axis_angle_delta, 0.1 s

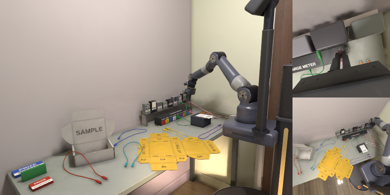R 657 -203 117, 23 0 -97, -1 -100 -1, 10. Base. Camera -391 1384 549, 69 -69 -20, -71 -70 -4

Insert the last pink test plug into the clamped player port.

position: 0.3 0.0 -0.1; gripper: 0.0
base: 0.0 0.0 0.0
